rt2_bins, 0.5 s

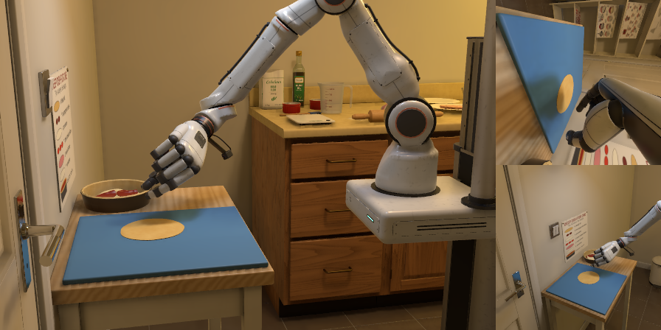R 698 10 83, 81 12 -57, -16 99 -1, 33, tips 21 29 177, 22 103 178, 9 62 106, -14 57 93, -30 55 85. Base. Camera 630 1332 451, -12 -97 -23, -99 13 -1

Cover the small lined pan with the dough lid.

0 119 155 116 128 129 128 194 128 128 128 128 128 128 128 128 128 128 128 128 128 128 128 128 128 128
